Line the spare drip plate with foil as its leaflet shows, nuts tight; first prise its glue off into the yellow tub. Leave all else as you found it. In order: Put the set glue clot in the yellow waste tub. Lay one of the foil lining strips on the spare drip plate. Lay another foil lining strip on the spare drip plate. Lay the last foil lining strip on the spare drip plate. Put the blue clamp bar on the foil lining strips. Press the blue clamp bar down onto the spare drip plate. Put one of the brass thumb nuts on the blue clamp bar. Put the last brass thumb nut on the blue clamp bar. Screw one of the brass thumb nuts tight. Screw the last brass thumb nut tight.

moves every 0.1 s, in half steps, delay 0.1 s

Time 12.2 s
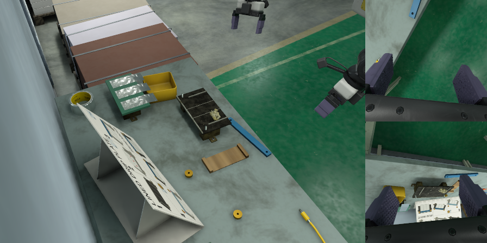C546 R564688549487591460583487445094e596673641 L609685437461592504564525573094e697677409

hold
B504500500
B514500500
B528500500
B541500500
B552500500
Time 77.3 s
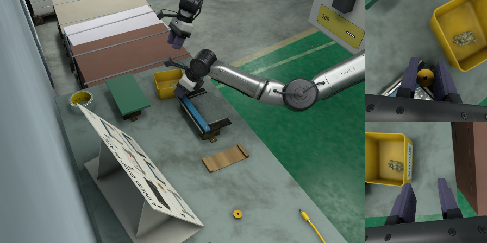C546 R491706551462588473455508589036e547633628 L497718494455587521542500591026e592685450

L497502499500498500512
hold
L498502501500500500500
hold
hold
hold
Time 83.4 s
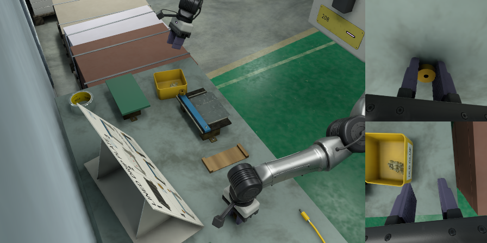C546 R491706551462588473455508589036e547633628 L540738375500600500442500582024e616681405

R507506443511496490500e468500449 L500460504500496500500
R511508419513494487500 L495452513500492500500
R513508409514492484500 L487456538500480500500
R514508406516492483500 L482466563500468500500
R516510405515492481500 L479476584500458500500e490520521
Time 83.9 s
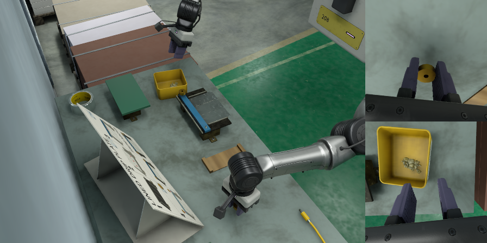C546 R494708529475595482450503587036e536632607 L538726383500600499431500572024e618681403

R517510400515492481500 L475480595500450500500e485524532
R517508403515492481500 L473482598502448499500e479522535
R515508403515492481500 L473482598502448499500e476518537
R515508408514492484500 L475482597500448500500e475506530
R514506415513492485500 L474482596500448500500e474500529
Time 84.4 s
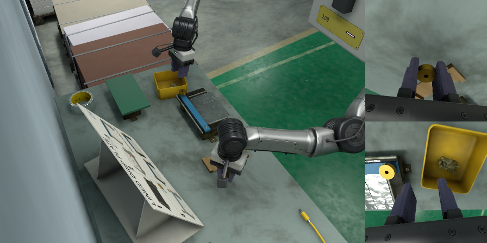C546 R498710505492600494445501583036e530634576 L532722407500600500407500537024e612686412

R511504437510494488500 L475482593500450500500e471494528
R507504461505496493500 L475482595502450499500e469494533
R501500484 L475482597502448499500e466488535
R500502496 L474484600500448500500e464490540
R500500500500500500500 L474482596500450500500e464486540
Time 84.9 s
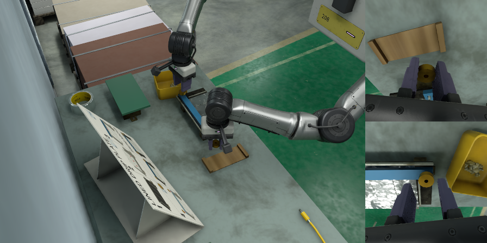C546 R500711493500600500442500581036e530637564 L525717433500600500401500489024e603684421

R500500500 L478484587500454500500e467488541
L482486563500466500500
L488492539500478500500
L495496518
L500498504500496500500
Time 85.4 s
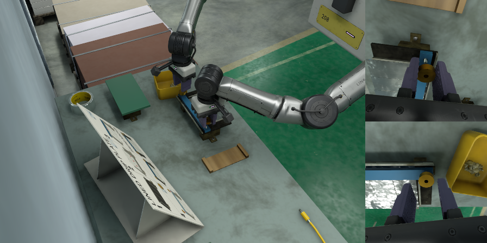C546 R500711493500600500442500581036e530637564 L520713451500600499409500458024e597682429

hold
hold
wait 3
R498500501
hold
hold
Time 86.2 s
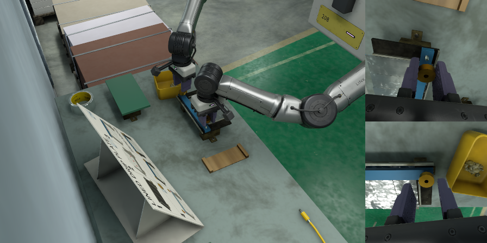C546 R500711493500600500442500581036e530637564 L520713451500600499410500457024e597682429

hold
R499506498 L499508498
R499514498 L499518498
R502520499 L500522500503500501500
R500522500 L500520500
R500524500 L499518498
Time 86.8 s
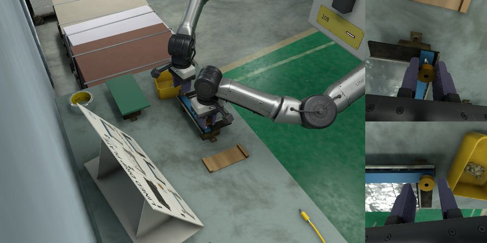C546 R500714493500600500442500581036e530639563 L520717451500600500410500457024e598684429

R500524500 L499514498
R502522499 L498510501
R502516499 L500508500
R500508500 L500508500
hold
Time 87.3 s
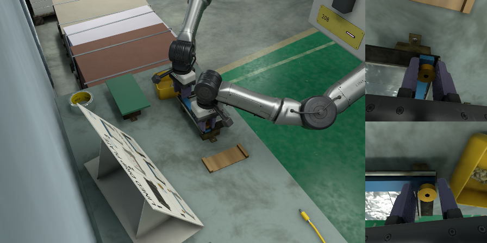C546 R500720493500600500442500581036e530642562 L520720451500600501410500457024e598685430

hold
R501500497500500500464
hold
R500500500
hold
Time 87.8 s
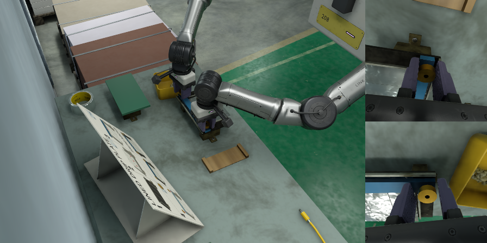C546 R500720493500600500442500581033e530642562 L520720451500600501410500457024e598685430

hold
hold
hold
hold
hold
R501500497500546500500 L501502497498546501500
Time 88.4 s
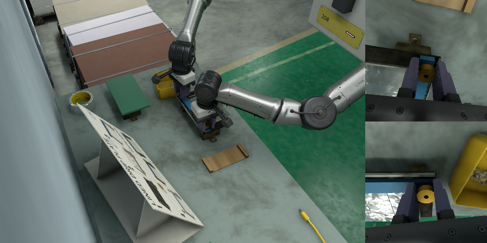C546 R500720493500600500442500581024e530642562 L520720451500600501410500457024e598685430

R501500497500592500500 L501502497498590501500
R501500497500608500500e501490493 L501502497498606501500
R501500497500610500500 L501502497498606501500
R501500497500612500500 L501502497498606501500
R501500497500612500500e502488495 L501502497498606501500
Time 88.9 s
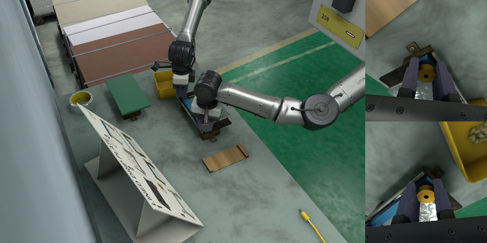C546 R500720493500600500543500590024e531640561 L520720451500600500417500556024e598679426

R501500497500612500500 L501502497500608500500e498488492
R501500497500610500500 L501502497500606500500
R500500496500610500500e502488490 L501502497501606502500
R500500496500612500500 L501502497501608502500
R500500496500612500500 L501502497500608500500
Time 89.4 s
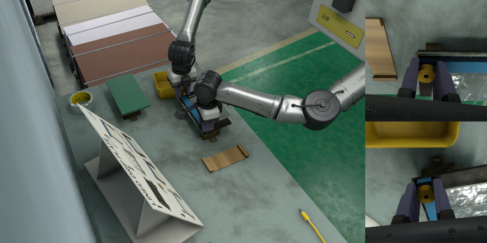C546 R500720494500600500598499520024e531637559 L520720451500600500493500600024e597675424

R500500496500612500500 L502502499500606500500
R500500496500612500500e500500496 L502502499501606502500
R500500496500610500500 L501502497500608500500
R500500496500612500500 L501502497500608500500
R500500496501612502500e500508504 L501502497500608500500
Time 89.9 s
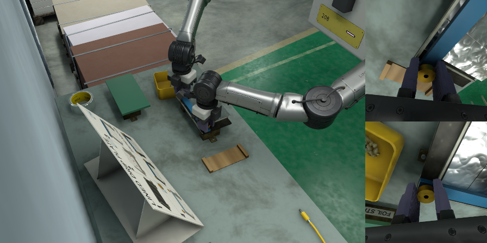C546 R500720493501600500566500425024e531636558 L520720451500600500581500559024e597671422

R498500496501610502500 L501502497500606500500
R498500496498610501500 L501502497501606502500
R498500496498612501500 L501502497500608500500
R498500496500612500500e500502500 L501502497498608501500
R498500496500612500500 L501502497498606501500e499496498
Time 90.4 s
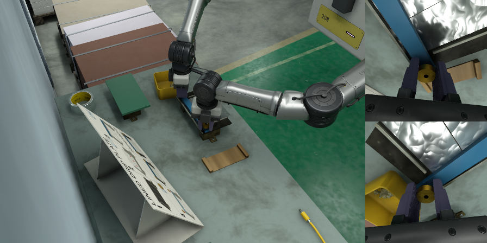C546 R500720493501600500460500409024e531636559 L520720451500600500589500454024e596668421

R499500498501612502500 L501502497500606500500
R499500498501610502500e500502500 L502502499500606500500
R499500498500610500500 L501502497498608501500
R499500498500610500500 L500500500500608500500
R499500498500604500500 L501500497500600500500
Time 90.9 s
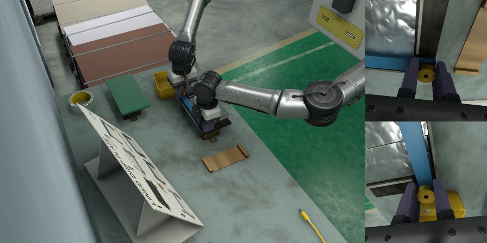C546 R500720493500600500401500488024e531636558 L520720451500600500510500400024e595666421

R499500498500564500500 L501500497501562502500
R499498498500524500500 L501500497500522500500
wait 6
R501496497
hold
hold
R500496496500500500510 L502500499500500500510
R500496496500500500509 L502500499500500500509
hold
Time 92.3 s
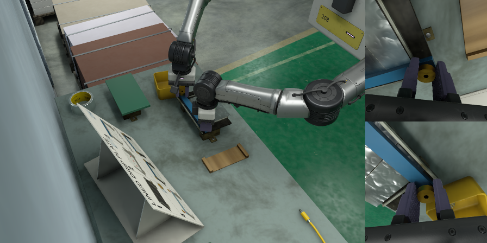C546 R500720493500600500400500507024e531635558 L520720451500600500490500400024e595665420

hold
L499500498
R500500500
R499502503500474500500 L499500503500474500500
R499502503500430500500 L501500502500430500500
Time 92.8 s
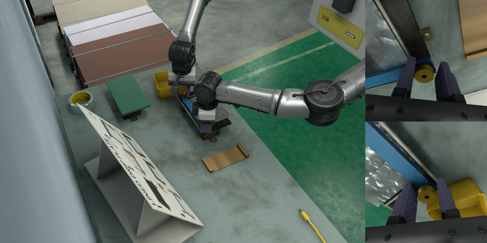C546 R500719493500600500400500500033e531635558 L520720450500600500498500400033e595665420

R501502502500400500500 L500500500500400500500
R501502502500392500500 L500500500500392500500
R500500500500390500500 L500500500500390500500
R500500500500390500500 L500500500500390500500e503516505
R500500500500390500500 L500500500500388500500
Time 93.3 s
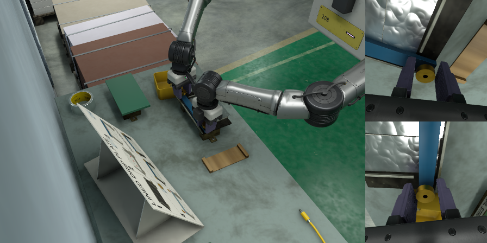C546 R500719493500600500437500422033e531639560 L520720450500600500577500436033e596668421

R500500500500390500500 L501502502500390500500
R500500500500390500500 L500500500500390500500
R500500500500390500500 L500500500500390500500
R500500500500390500500 L500500500500390500500
R500500500500390500500 L500500500500390500500
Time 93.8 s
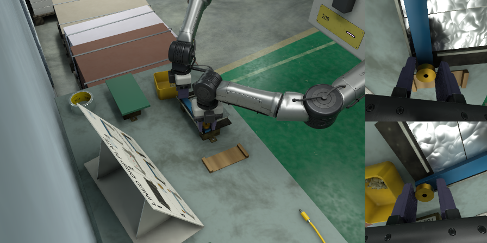C546 R500719493500600500545500411033e530642562 L520721451500600500590500543033e597671422

R500500500500388500500e498502501 L500500500500390500500
R500500500500390500500 L500500500500390500500
R500500500500390500500 L500500500500390500500
R500502500499390498500 L500500500500390500500e504520509
R500500500500390500500 L500500500500388500500
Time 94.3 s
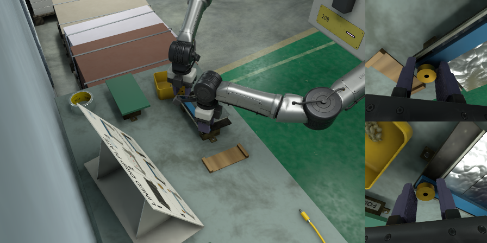C546 R500719493500600500599500483033e530643562 L520720451500600500519500598033e597675423

R500500500500390500500 L500500500500390500500
R500500500500390500500 L500500500500390500500
R500500500500390500500 L500502500500390500500
R500500500500390500500 L500500500500390500500
R500500500500390500500e499502498 L500500500500390500500
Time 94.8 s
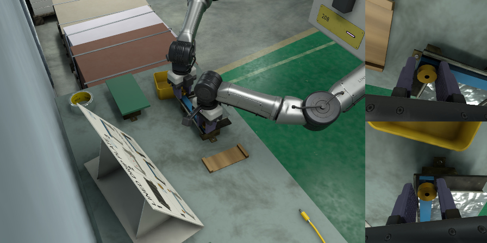C546 R500720493500600500556500583033e530646563 L520720451500600500418500558033e598679426

R500500500500390500500 L500500500500390500500
R500500500500388500500 L500500500500388500500
R500500500500388500500 L500500500502390499500e503522519
R500500500500390500500 L501500502502390499500
R500500500500410500496 L501502502499410498496
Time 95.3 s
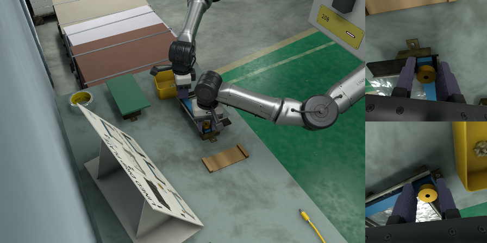C546 R500719493500600500466500594033e530647564 L520720451499600501405500468033e599684430

R501502502500444500500 L498500501499444498500
R500500500500474500500 L498500501500474500500
hold
R500500500500498500500
L500500500500500500500
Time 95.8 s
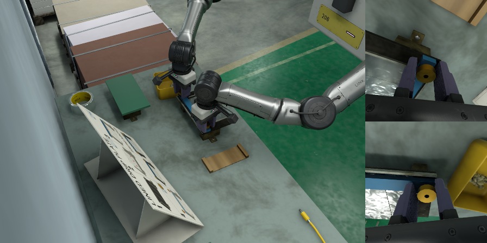C546 R500720493500600500434500575029e530647564 L520721451500600500423500436029e599685431

R500500500500500500471 L500498500500500500471
hold
hold
hold
R501500497500524500500 L500498500500524500500
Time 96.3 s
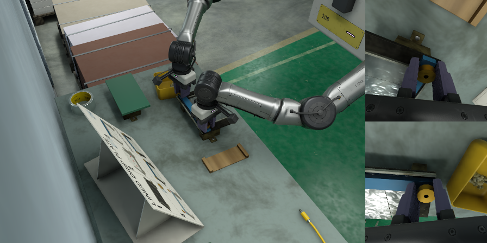C546 R500720493500600500434500575024e530647564 L520721451500600500423500436024e599685431

R501500497500566500500 L500498500500566500500
R501500497500594500500e501490497 L500498500500596500500
R501500497499604498500 L500498500500606500500
R501500497500606500500 L500498500501606502500
R501500497500606500500 L500498500501606502500
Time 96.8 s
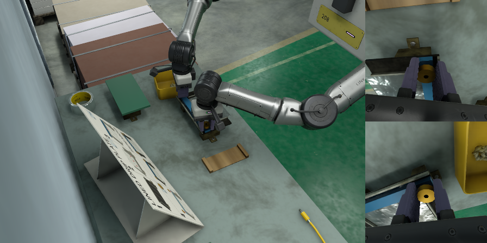C546 R500720493500600500499500600024e530646564 L520721451500600500400500503024e598681427

R501500497500606500500 L500498500500608500500
R501500497500606500500 L500498500500608500500
R501500497500606500500e500490491 L500498500501606502500
R500500496500606500500 L500498500501606502500e501490493
R500500496500606500500 L500498500501606502500
